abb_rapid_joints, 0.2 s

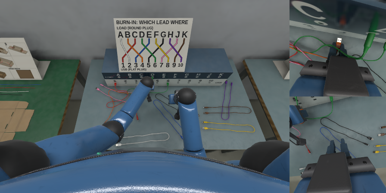R joints -9 -9 126 -3 -96 8, 440 -171 161, 37 0 -93, 1 -100 0, 21. L joints -28 21 67 -12 -67 31, 597 -12 43, 41 0 -91, 0 -100 0, 13. Torso joints 756. Base. Head 0 62. Camera 95 0 863, 47 0 -88, 0 -100 0
T_ROB_R: MoveAbsJ [-9.1,-8.7,126.0,-3.2,-95.7,7.7], vmax, fine, tool0;
T_ROB_R: g_MoveTo 20.6;
T_ROB_L: MoveAbsJ [-28.1,21.3,66.6,-12.1,-66.6,31.1], vmax, fine, tool0;
T_ROB_L: g_MoveTo 13.4;
Set_torso [755.7];
Set_base [0.0,0.0,0.0];
Set_head [0.0,62.0];

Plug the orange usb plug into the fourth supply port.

T_ROB_R: MoveAbsJ [-8.9,-8.8,126.0,-3.1,-95.7,7.5], vmax, fine, tool0;
T_ROB_L: MoveAbsJ [-28.2,21.6,66.1,-12.2,-66.4,31.2], vmax, fine, tool0;
T_ROB_L: g_MoveTo 0.3;
Set_base [0.0,0.1,0.0];
Set_head [-0.1,62.0];
